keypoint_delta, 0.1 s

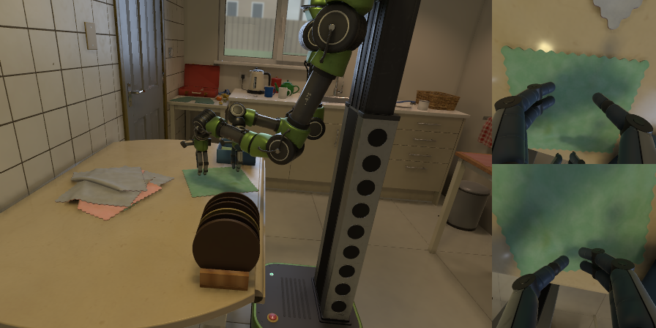R -8 505 1254, -1 100 -1, -26 1 96, 14, tips 0 -16 146, 12 15 146, -12 16 147. L -164 502 1204, -1 100 1, -33 -1 94, 56, tips 0 37 146, 12 -36 147, -12 -36 146. Base. Camera 1342, 2 36 93, 100 -6 0

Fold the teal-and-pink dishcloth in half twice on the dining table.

R498500501505499499499499506t500500500i500500500m500500500 L502503505502500498501499498i500500500m500500500
